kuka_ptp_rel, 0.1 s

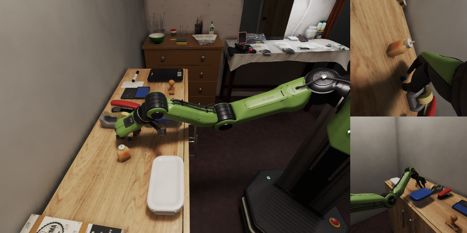R joints 56 39 62 -81 -14, 610 -598 826, -18 -47 -87, 93 -36 0, 20, tips 15 22 124, 15 71 125, 6 43 74, -10 40 66. Torso joints 460. Camera 795 -100 1327, -51 -58 -64, -74 67 -3

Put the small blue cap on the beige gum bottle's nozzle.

PTP_REL {A1 -0.28, A2 -0.09, A3 -0.18, A4 0.32, A5 0.17}
GRIP(19.9)
